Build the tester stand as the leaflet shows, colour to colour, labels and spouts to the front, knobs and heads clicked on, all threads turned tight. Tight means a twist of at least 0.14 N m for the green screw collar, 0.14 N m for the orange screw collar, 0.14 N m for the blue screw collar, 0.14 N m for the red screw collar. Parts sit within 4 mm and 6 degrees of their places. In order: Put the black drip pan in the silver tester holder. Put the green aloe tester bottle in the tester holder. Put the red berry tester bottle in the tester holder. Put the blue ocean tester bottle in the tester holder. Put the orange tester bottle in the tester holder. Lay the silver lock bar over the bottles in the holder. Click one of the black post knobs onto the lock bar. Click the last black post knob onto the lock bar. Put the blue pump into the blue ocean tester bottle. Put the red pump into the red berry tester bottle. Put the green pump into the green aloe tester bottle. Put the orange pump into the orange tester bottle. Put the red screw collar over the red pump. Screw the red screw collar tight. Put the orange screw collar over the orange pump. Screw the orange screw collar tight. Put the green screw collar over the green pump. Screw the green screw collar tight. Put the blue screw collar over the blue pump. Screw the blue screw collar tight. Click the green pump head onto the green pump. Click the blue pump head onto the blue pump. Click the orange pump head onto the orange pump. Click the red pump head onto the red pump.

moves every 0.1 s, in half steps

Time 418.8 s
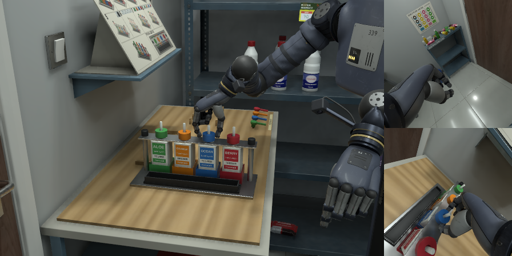C521 R513609538500600500400500508026t516517625i515572626m507545569r490541563l479541556e558590609 L561598406475597497544514589000t515463624i517443626m506456574r490460566l479461560e658537400

Rt483505500i516496500
Rt481508500i517493500
Rt489509500i510491500
Rt500512500i501489499
Rt509515499i494486497
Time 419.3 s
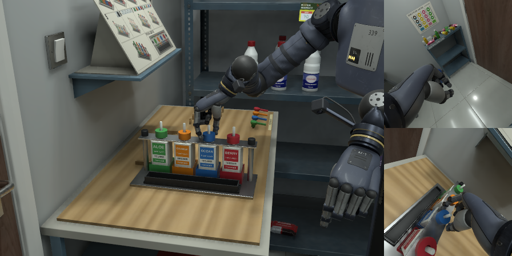C521 R513609538500600500400500508013t497526625i534563626m507545569r490541563l479541556e558590609 L561598406475597497544514589000t515463624i517443626m506456574r490460566l479461560e658537400

Rt510514499i491485496
Rt511508499i492489496
Rt512507499i492489496
Rt513507499i492489496
Rt513508498i492489496
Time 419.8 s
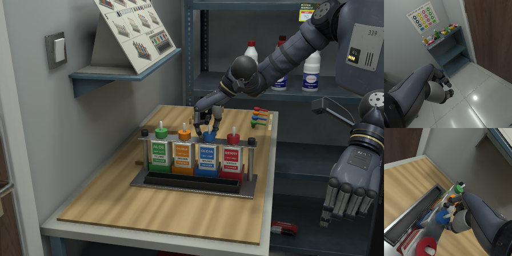C521 R513609538500600500400500508012t503527625i530563626m507545569r490541563l479541556e558590609 L561598406475597497544514589000t515463624i517443626m506456574r490460566l479461560e658537400

Rt513509497i491489495
Rt513511497i491489495
Rt512512497i492488496
Rt511514497
Ri498488497
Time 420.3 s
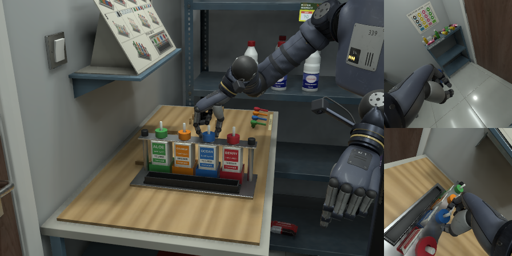C521 R513609538500600500400500508018t514522625i517566625m507545569r490541563l479541556e558590609 L561598406475597497544514589000t515463624i517443626m506456574r490460566l479461560e658537400

Rt503498499i497504500
Rt502495499i498507500
Rt500495500i500507500
Rt493498500i506504500
Rt485503500i514498500
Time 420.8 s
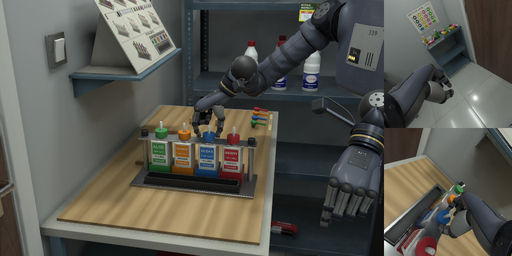C521 R513609538500600500400500508027t515517625i516572625m507545569r490541563l479541556e558590609 L561598406475597497544514589000t515463624i517443626m506456574r490460566l479461560e658537400

Rt481508500i518493500
Rt486509500i514492500
Rt496510500i505490499
Rt505513500i495487498
Rt510515499i491485496
